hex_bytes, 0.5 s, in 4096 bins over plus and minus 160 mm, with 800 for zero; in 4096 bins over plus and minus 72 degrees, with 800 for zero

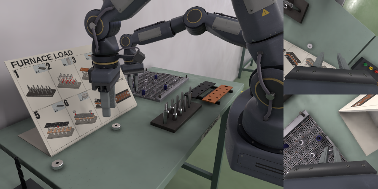R -42 388 991, 9 98 -19, -91 0 -41, 16. L -92 272 549, 0 100 0, -13 0 -99, 44. Base. Camera 418, 0 39 92, 100 1 0

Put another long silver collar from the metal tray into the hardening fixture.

A6E75A4FB8167F8795FFF800800800800800800995800800800
